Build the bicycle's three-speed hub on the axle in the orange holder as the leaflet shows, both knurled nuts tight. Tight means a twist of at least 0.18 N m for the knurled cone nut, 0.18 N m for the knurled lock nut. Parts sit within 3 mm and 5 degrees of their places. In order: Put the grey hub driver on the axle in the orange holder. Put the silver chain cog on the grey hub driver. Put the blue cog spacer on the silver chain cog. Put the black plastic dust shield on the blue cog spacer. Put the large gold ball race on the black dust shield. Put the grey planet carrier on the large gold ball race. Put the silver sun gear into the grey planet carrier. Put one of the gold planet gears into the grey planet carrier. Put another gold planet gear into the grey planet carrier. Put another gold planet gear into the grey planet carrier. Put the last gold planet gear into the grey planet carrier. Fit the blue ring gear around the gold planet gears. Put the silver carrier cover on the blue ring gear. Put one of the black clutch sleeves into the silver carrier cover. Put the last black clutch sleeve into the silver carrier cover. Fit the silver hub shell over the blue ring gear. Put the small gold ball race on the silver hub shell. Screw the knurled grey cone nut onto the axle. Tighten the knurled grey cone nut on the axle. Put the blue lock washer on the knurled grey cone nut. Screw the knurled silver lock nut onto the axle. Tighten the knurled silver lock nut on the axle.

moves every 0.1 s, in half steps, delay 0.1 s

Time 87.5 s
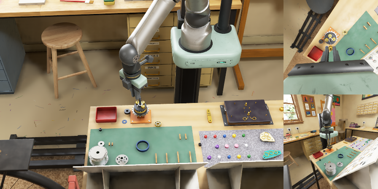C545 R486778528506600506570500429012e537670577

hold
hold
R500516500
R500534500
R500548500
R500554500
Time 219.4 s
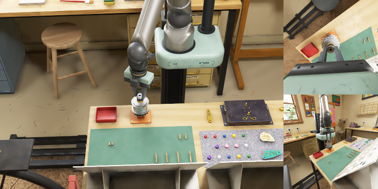C545 R490782532500600500589500455025e523662590

R500502500500606500500
R500502500500606500500
R500502500500608500500
R500502500500608500500
R500502500500606500500
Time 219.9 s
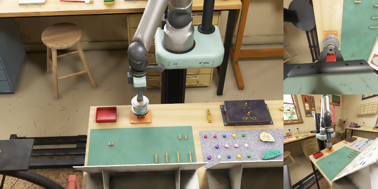C545 R490782532500600500508500400025e529663587

R500502500500606500500
R500502500500606500500
R500502500500606500500
R500502500500600500500
R500502500500562500500
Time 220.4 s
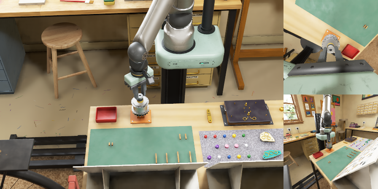C545 R490782532500600500413500450025e535664584

hold
hold
hold
R500502500500500500510
R500502500500500500507
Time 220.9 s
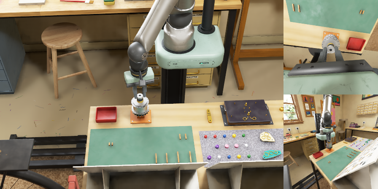C545 R490782532500600500403500476025e537665582

hold
hold
R500498500500476500500
R500500500500432500500
R500500500500402500500
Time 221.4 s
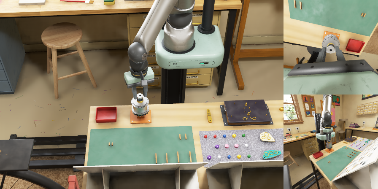C545 R490782532500600500408500461032e537665583

R500500500500394500500
R500500500500394500500
R500500500500394500500
R500498500500394500500
R500500500500394500500
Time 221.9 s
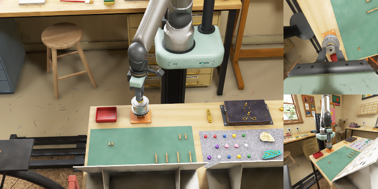C545 R490782532500600500484499401032e530663586

R500500500500396500500
R500500500502394500500
R500500500500394500500
R500500500500394500500
R500500500500394500500
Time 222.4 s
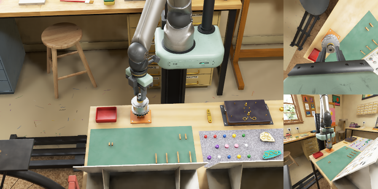C545 R490782532500600499576500435032e525662589

R500500500500394500500
R500500500500396500500
R500500500500394500500
R500500500500394500500
R500500500500394500500
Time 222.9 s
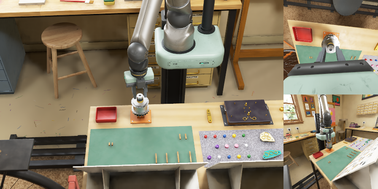C545 R490782532500600499595500531032e520662591

R500500500500394500500
R500500500500394500500
R500500500500394500500
R500500500500394500500
R500500500500394500500
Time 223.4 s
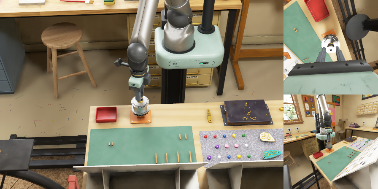C545 R490782532501600500523500597032e515662594

R500500500500394500500
R500500500500406500500
R500500500500426500500
R500500500500446500500
R500500500500462500500
